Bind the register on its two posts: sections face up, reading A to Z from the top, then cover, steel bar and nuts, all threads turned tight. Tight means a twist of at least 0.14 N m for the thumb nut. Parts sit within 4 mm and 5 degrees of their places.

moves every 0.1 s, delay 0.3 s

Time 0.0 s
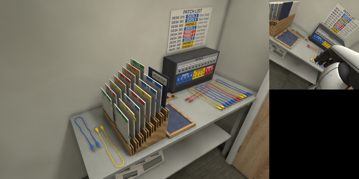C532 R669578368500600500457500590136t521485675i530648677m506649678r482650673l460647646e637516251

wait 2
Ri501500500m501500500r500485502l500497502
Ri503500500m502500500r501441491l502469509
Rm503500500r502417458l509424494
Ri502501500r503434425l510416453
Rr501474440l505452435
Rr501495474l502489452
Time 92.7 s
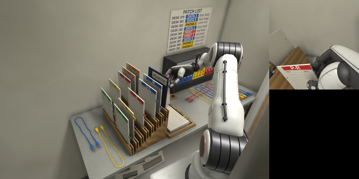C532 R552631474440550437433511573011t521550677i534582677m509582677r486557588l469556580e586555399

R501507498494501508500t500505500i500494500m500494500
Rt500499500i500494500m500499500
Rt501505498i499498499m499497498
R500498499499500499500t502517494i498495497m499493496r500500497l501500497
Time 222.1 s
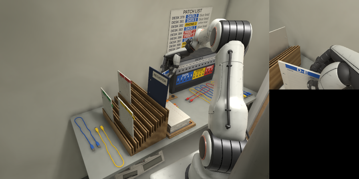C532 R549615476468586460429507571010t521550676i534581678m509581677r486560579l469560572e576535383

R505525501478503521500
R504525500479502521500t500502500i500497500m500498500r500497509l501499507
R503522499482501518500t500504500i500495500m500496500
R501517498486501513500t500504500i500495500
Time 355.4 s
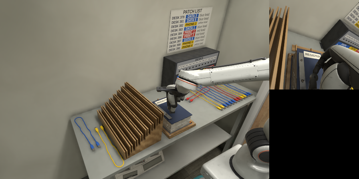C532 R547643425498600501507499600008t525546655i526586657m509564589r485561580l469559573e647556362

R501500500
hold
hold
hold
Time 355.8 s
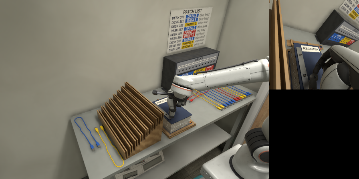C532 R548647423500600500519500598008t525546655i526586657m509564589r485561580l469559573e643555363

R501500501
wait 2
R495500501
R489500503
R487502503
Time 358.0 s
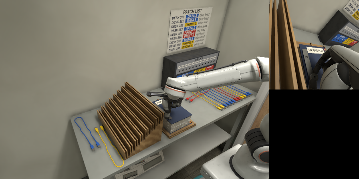C532 R542650425501600500519500598008t525546655i526586657m509564589r485561580l469559573e636555365

R502500499
R501499499
R500499500
R500500500
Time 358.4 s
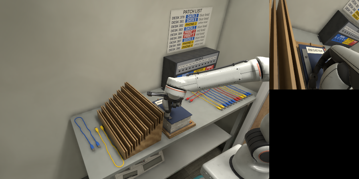C532 R542650425500600500519500598008t526546655i525585657m509564589r485561580l468559572e636555365

hold
R501500500t500509496
hold
hold
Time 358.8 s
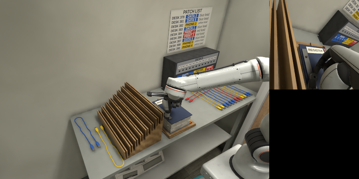C532 R542650424501600500519500598008t526546655i525586657m509564589r485561580l468559572e636555365

R501501500
R501502500
R501502500
hold
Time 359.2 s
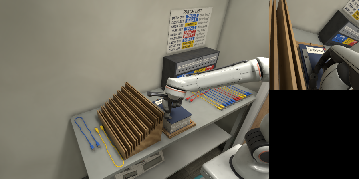C532 R542650424500600500519500598008t526546655i525586657m509564589r485561580l468559572e636555365

hold
hold
Rt500504499i501495498
Rt500499500i500499500
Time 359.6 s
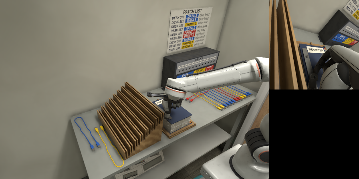C532 R542651425501600500519500598008t526546655i525586657m509564589r485561580l468559572e636555365

Ri500501500
Rt500498499i500501499
Rt500498500i500502499
Rt500497500i500502499
Rt499496500i499505499m500498506r500497504l501498505
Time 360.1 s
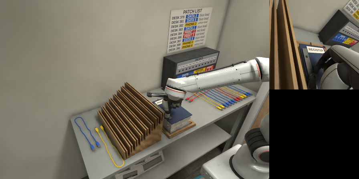C532 R542651425501600499519500598010t526544655i525588657m509564589r485561580l468559572e636555365

Ri499504500m500497510r500498504
Rm500498511r500497509l501498508
Rm500500508l501499505
Rm500501505r500500505l501500504
Rm500500503r500500503l501500502
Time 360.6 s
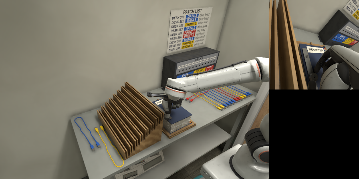C532 R542651424500600500519500598016t525541654i524593656m509562595r485559583l469557576e636555365

Rm500500502r500500503l501500502
Rr500500503l501500502
Rr500500502l501500502
R501495500l500499501
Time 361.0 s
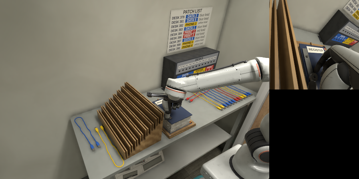C532 R542651424500600500519500598017t525540654i524593657m509562604r486558591l469556582e636555365

R501488501
R502484504500504500500
R504486510500511500500
R509492521500517500500
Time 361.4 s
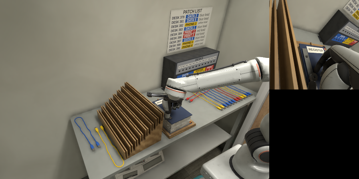C532 R542650424501600500519500598017t525540654i524593657m509562605r486558593l470556584e636555365

R513496535500522500500
R517499545500526500500
R520502553501528499500
R521503556501527499500
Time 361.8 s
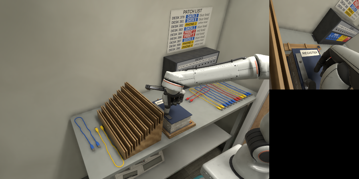C532 R544644429500600500533500594017t525540654i524593657m509562605r486557594l469555584e633555366

R522504559501528499500
R523503559501528500500
R523504558501528499500
R523505557501528499500
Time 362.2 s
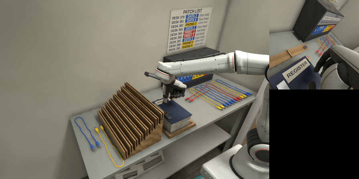C532 R551645451500600499568501574017t525540654i524593657m509562605r486557594l469555584e620557374

R520509553501528499500
R518515547501528500500
R515523539501527500500
R512530530501527499500
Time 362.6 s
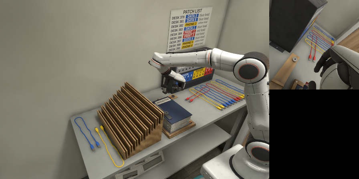C532 R560647477500600499592501538017t525540654i524593657m509562605r486557594l469555584e607565391

R509535522501525499500
R506533515501521500500
R504524508501515500500
R503514503501508501500
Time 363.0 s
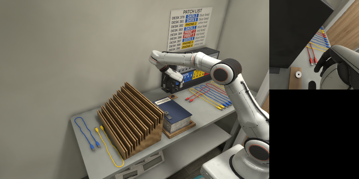C532 R566656495500600499600500497017t525540654i524593657m509562605r486557594l469555584e597580412

R501505501501502501500
R501500500
R501498499500500500500
hold
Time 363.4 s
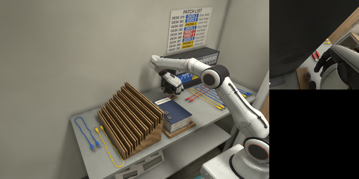C532 R567667499501600500596499473017t525540654i524593657m509562605r486557594l469555584e594589421

hold
R505506503
R509513505
R509515504
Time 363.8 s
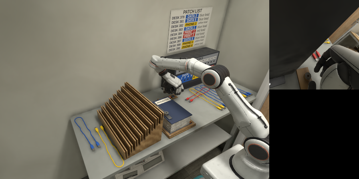C532 R567667499500600500596500472017t525540654i524593657m509562605r486557594l469555584e594589421

R505512502
R502509500
R501508499
R501504499
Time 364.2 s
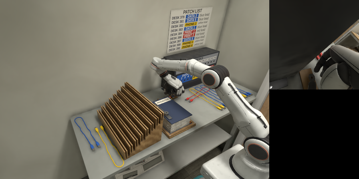C532 R570672501500600500596500473017t525540654i524593657m509562605r486557594l469555584e595590422

hold
R500501500
hold
hold
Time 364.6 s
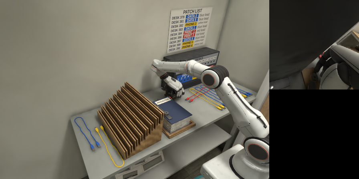C532 R570675501500600500596500472016t525540654i524593656m509562605r486557594l469555584e595591423

hold
R501500500t500503500i500498501
Rt500505500i501496501
Ri501496500
Rt500503500i501495500
Ri500495500
Rt500498500i499500500l501500500
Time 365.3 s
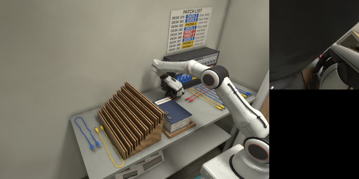C532 R570675502500600500596500472012t525543654i525591656m509562605r486557594l469555584e595591423

R500500499t500500499i500499499m500500498r500500498l501501498
Rt500502498m500500495r500500496l501501496
Rt500504499i500497500r500500496
Ri500497500m500500495r500500496l501501496
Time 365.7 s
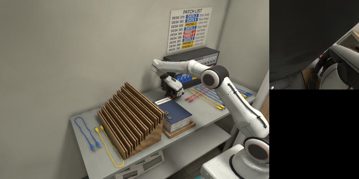C532 R570675502500600500596500473011t525543655i525588656m509562605r486557593l470555584e595591423

Rm500500496r500500496l501501497
Ri500497499m500500496r500501496l501501497
Rt501503499m500500496r500501496l500501497
R501499499t501505499i501496499m500501496r500501496l500501497
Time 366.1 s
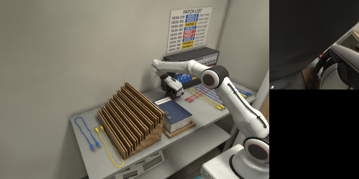C532 R570675501500600500596500473009t524544654i525587656m509562598r486557588l470557579e595591423

R501496499t501507498i501493498m500501497r500501497
R501492499m500501497r500501497l500501498
R500485499500499500500t500504498i500496498m500501497r500501497l500501498
R499479497500497500500t500503499i500497499r499502498
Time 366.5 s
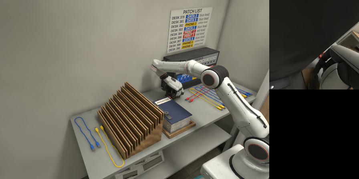C532 R570675501500600500596500473009t525545654i525587656m509562593r486558583l469558575e595591423

R497470492500493501500
R493464485500488500500t501504498
R486463473500481500500t501505498i501495498
R479468461500476500500t501506498r500501499
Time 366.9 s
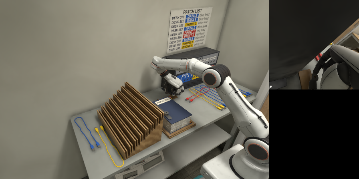C532 R570668500500600500597500476009t524545655i525587656m509564590r486560580l469559573e595589421

R474473452500474500500t500507498i501494497
R471479448500473499500i501493496m500500499
R471481446500472499500t501508497i501492497
R472482448500473500500
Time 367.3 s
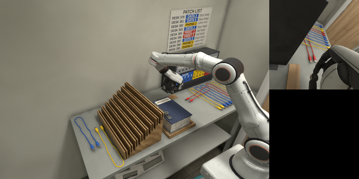C532 R563654487499600500600501506009t525545654i525587656m509564590r486561580l469559573e599576407

R472482448499473501500t502509497l500500499
R473484450499473500500i502492497
R476489455499473500500
R480495463499473501500
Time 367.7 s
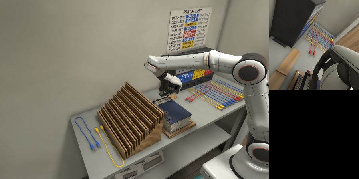C532 R550646463500600501588499548009t524545654i525586656m509564589r486561580l469559573e606564387

R486502472499473501500
R490507480499474501500
R494510488499479501500
R498509494499485501500
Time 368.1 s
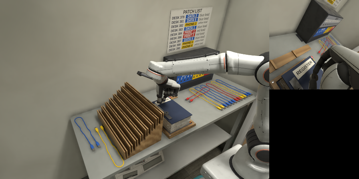C532 R540642445501600501561499579008t524545655i526586656m509564589r486561579l468559572e615558375

R500505498
R501500500500498501500
R501499501500500501500
hold
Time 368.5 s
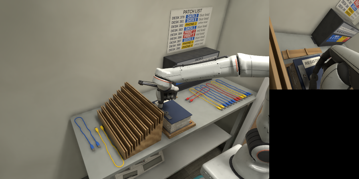C532 R538647440501600500536500593008t524545655i526586656m509564589r486561579l468559572e623556370

hold
hold
hold
R502499501
hold
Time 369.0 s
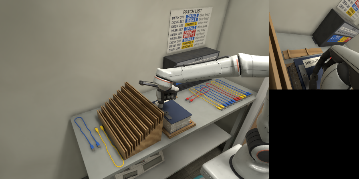C532 R537647440500600500536500593008t524545655i526586656m509564589r486561579l468559572e623556370

hold
hold
R495500502
R489501504
R489503505
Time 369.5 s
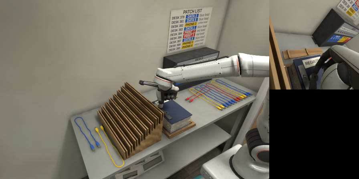C532 R538647440500600500536500593008t524545655i526586656m509564589r486561579l468559572e624556370

R491504504
R496505502
R499505501
R502502500
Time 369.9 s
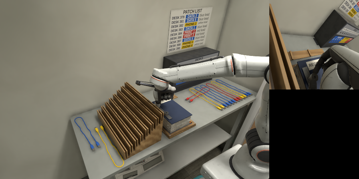C532 R533648442500600500536500593008t524545655i526586656m509564589r486561579l468559572e620557371

hold
R502499499
R500500499
hold
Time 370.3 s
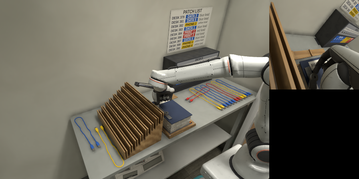C532 R532650442500600500536500593008t524545655i526586656m509564589r486561579l468559572e618557372

R500499500
R500499501
hold
R502499502t503509496
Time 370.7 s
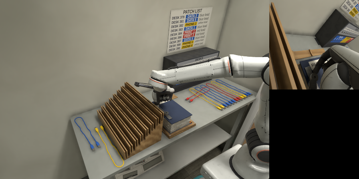C532 R532650442500600500536500593008t524545655i526586656m509564589r486561579l468559572e618557372

hold
R503499500
hold
R502499499
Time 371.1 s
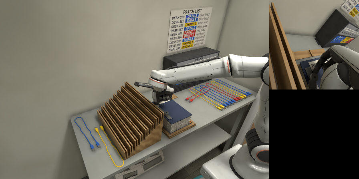C532 R532650442500600500536500593008t525545655i526586656m509564589r486561579l468559572e617557372

hold
R501499499
hold
R500500500
hold
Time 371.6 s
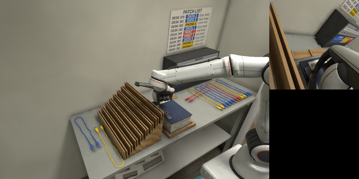C532 R532650442500600500536500593008t526545655i526586656m509564589r486561579l468559572e618557372

R501500500
hold
hold
R501502500
R501503500
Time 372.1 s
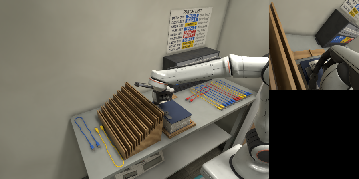C532 R532650442500600500536500593008t526545654i526586656m509564589r486561579l468559572e618557372

hold
R502502500
hold
hold
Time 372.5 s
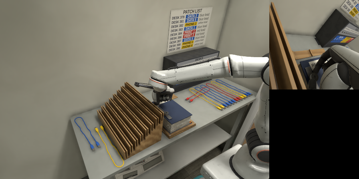C532 R532650442500600500536500593008t526545654i526586656m509564589r486561579l468559572e618557372

R503501499
R504500499
R503500498
R500500498
hold
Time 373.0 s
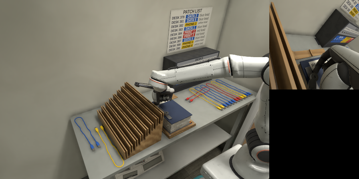C532 R532650442500600500536500593008t526545654i526586656m509564589r486561579l468559572e618557372

R499500499
R498500499
R498499500
R499499501
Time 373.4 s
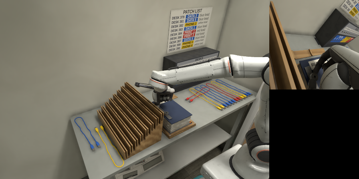C532 R533650442500600500536500593008t526546654i526586656m509564589r486561579l468559572e618557372

R500500501
R502500502t500507498i501491496
hold
R503499501
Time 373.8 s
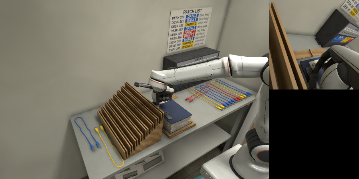C532 R532650442500600500536500593007t526547654i526586657m509564589r486561579l468559572e617558372

R504499501
R504500500
R504500499
hold
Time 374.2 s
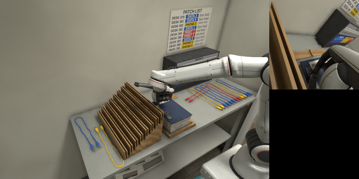C532 R532650442500600500536500593007t526546654i526586657m509564589r486561579l468559572e617557372

R503500498
R502500498
R501500499
R500500500
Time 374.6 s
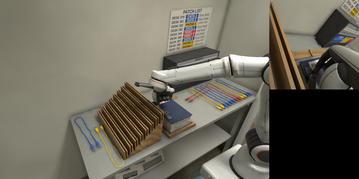C532 R532650442500600500535500594008t527546655i526585656m509564589r486561579l468559572e618557372

hold
hold
hold
R501501500
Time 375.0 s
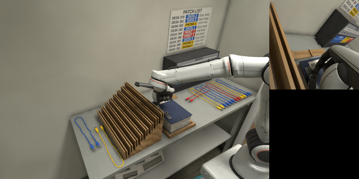C532 R532650442500600500536500593008t526546655i526585656m509564589r486561579l468559572e618557372

R501502500
hold
hold
R501499499
